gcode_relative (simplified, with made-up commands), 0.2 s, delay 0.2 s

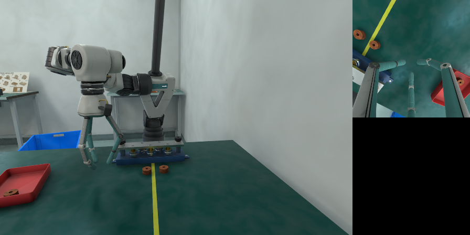R 724 -364 66, 0 0 -100, -11 -99 0, 38, tips 0 -25 199, 22 13 200, -22 13 200. Base. Camera 1295 -349 329, -90 37 -24, 38 93 0

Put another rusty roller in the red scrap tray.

G91 G1 X0.4 Y44.9 Z-4.6 A0.2 B-0.2 C5.9 S37.7
